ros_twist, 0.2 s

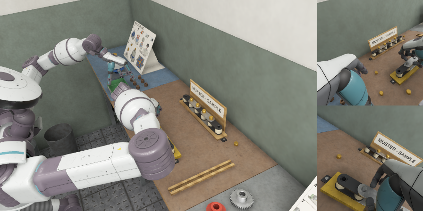R 687 66 902, 2 5 -100, 100 1 2, 16, tips 24 33 134, 26 82 136, 9 56 79. L 634 330 1024, -6 -25 -97, -97 25 0, 85, tips 21 14 152, 21 -128 153, 8 -55 93. Base. Camera 391 -887 1693, 28 77 -58, 91 -41 -10

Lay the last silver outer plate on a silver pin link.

right_twist: {linear: {x: 0.000, y: 0.000, z: 0.000}, angular: {x: 0.00, y: 0.00, z: 0.00}}
right_gripper: {position: 0.013}
right_thumb: {thumb_x: 0.003, thumb_y: -0.044, thumb_z: 0.018}
right_index: {index_x: -0.006, index_y: 0.039, index_z: 0.017}
right_middle: {middle_x: 0.000, middle_y: 0.000, middle_z: 0.000}
left_twist: {linear: {x: 0.045, y: -0.035, z: -0.085}, angular: {x: 0.19, y: -0.03, z: 0.17}}
left_gripper: {position: 0.074}
left_thumb: {thumb_x: 0.001, thumb_y: -0.042, thumb_z: 0.004}
left_index: {index_x: 0.000, index_y: 0.042, index_z: 0.004}
left_middle: {middle_x: 0.000, middle_y: 0.000, middle_z: 0.000}
cmd_vel: {linear: {x: 0.000, y: 0.000}, angular: {z: 0.00}}
